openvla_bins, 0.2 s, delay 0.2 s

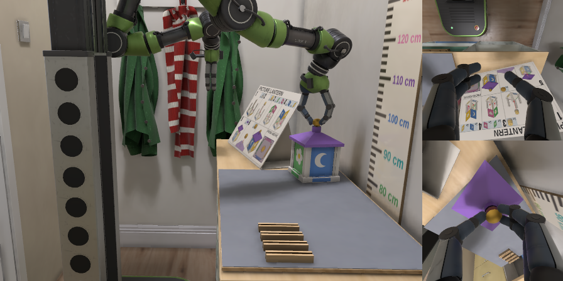R 333 -65 1151, 11 99 13, 81 -1 -58, 18, tips 0 -18 144, 12 17 145, -12 18 146. L 3 -211 1410, -1 97 23, 10 -23 97, 41, tips 0 30 145, 12 -28 147, -12 -28 146. Base. Camera 395, 1 -97 -23

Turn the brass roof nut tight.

128 128 128 126 212 148 7 128 128 128 128 128 128 128 128 128 128 128 128 128 128 128 82 128 128 128 128 128 128 128 128 128 128 128 128
